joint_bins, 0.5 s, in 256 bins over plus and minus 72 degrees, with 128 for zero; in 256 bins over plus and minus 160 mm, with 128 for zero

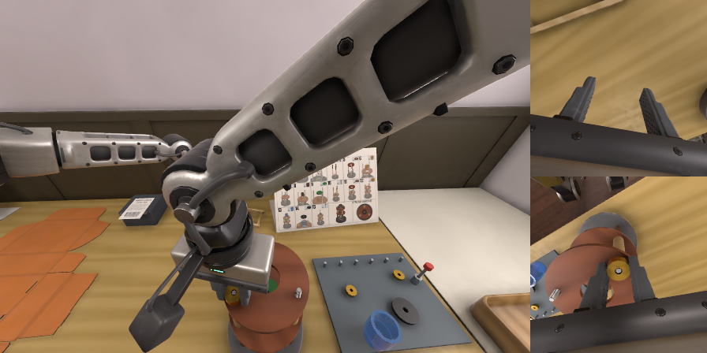R joints 142 -12 -114 109 -40 51 90, 244 94 254, 1 0 -100, -2 100 0, 26. L joints 105 54 -119 90 -81 73 3, 480 320 161, 0 0 -100, -50 -87 0, 58. Torso joints 457. Base. Camera 127 19 550, 82 18 -54, 21 -98 0

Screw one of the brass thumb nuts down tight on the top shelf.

108 135 140 128 104 145 43 96 128 128 128 128 128 128 128 134 127 128 128 128
